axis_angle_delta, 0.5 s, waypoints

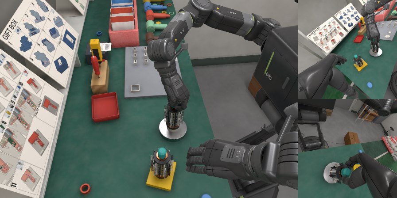R 476 4 187, 12 -19 -97, -53 82 -23, 24, tips 14 28 124, 24 66 126, 6 66 126, -10 43 56, -22 42 51. L 467 338 334, -11 -15 -98, -80 60 0, 96, tips 15 12 123, 21 -106 124, 4 -106 125, -13 -107 122, -28 -104 102. Base. Camera 654 557 840, -10 -67 -74, -98 18 -3

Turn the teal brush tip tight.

right position: 0.0 0.1 -0.1; rotation: 0.00 0.00 1.00 60.2; gripper: 3.3; thumb: 0.0 -0.5 0.0; index: 0.0 0.5 0.0; middle: 0.0 0.4 0.0; ring: 0.0 0.0 0.0; little: 0.0 0.0 0.0
left position: 0.0 0.1 0.0
base: 0.0 0.0 0.0
